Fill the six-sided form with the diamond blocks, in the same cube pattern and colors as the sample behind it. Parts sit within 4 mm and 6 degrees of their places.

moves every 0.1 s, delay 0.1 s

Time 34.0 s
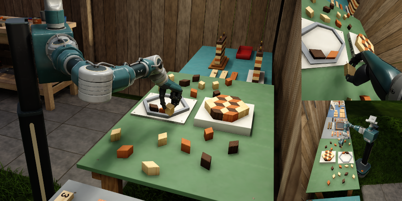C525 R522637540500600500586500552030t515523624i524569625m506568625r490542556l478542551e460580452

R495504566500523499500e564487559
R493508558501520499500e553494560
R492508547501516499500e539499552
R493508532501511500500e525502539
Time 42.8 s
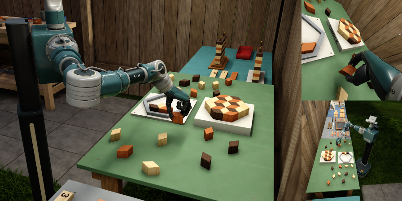C525 R528638522501600499595499532030t515523625i524568626m506568626r490541558l478541553e454582449

R479494568500469500500m500496498
R479498569500469500500r500501500
R480503569501470500500t501511498i499495499m500495498
R480506567501471500500t501512498i499494499r499501499
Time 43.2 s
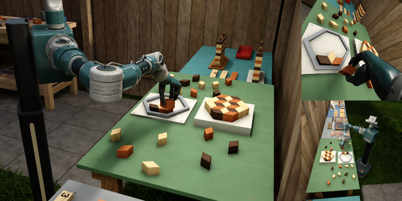C525 R520636550501600499573500569031t515523624i524568626m507568625r490542557l478541552e469581458

R482508557501475500500
R485509546500480500500l500501499
R490510532500486500500i499494498
R493509521501491500500
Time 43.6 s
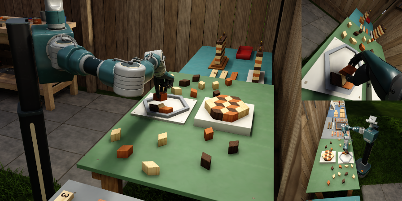C525 R514640574500600500544500590030t515523624i524568626m507568625r490543556l478542551e484583472

R496506510501496500500
hold
hold
hold
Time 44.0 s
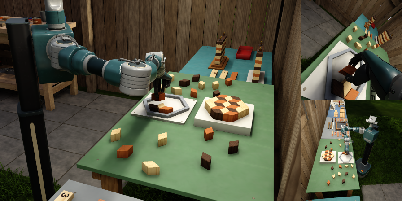C525 R512642579500600500536500593030t515523624i524568625m507568625r489543556l478542551e487585477

R498507500500499501500
R498514500500499502500
R498520500
R498519500
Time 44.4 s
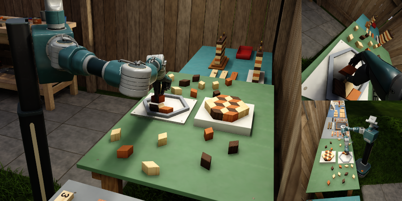C525 R512646579498600500536500593030t515523624i524568625m507568625r489543556l478542551e487586477

R498516500
R498512500
R499506501
hold
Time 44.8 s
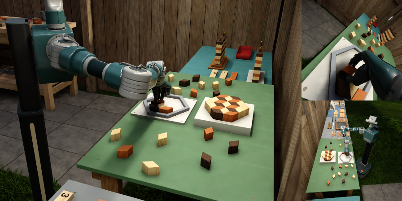C525 R512652579498600500536500593030t515523624i524568625m507568625r489543556l478542551e487589477

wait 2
Rt500506499i500497499m500497499
R499501500t499500500i500499500m500499500
R499500501499500500500t500499500i500501500m500501500
R499499501497500501500t500499500i500502500m500502500
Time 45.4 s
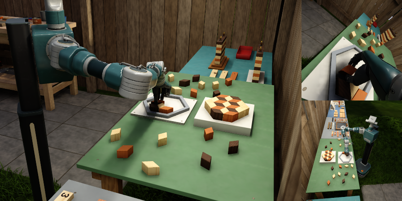C525 R512652579498600500536500593031t515522625i524568625m507568625r489543556l478542551e488589477

R499497503491500502500t500498500i500503500m500503500
R499495504486500504500t500498500i500503500m500503500
R499494503485500504500t500495500i500506500m500506500r500499504l501498503
R499494499486500504500t500497500l500499503
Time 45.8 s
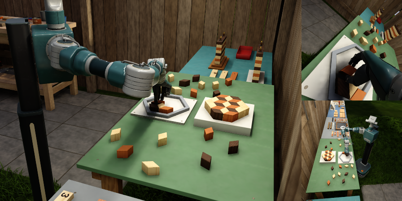C525 R512652579495599490535511593037t515520625i524571625m507572625r489543556l478542551e491588482

R497496492491500502500r500498507l500499503
R495498487l501497503
R494500485r500501503l501498504
R495500488r500500502
